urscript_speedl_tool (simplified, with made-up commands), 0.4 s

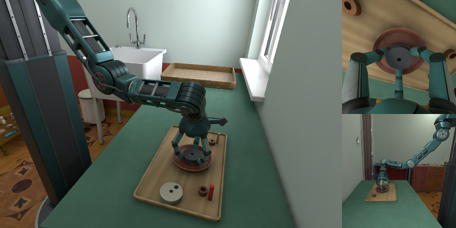R 79 427 505, 0 100 0, -39 0 -92, 57, tips 0 -36 152, 32 19 152, -32 18 152. Base. Camera 1223, 1 48 88, 100 -2 0

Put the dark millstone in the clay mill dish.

speedl(in_tool([-0.002, -0.001, 0.003, 0.00, 0.00, 0.00]), a=5)
rq_move(149)
set_thumb([0.000, -0.029, 0.006])
set_index([0.036, 0.020, 0.010])
set_middle([-0.032, 0.018, 0.009])
set_base([0.000, 0.000, 0.000])
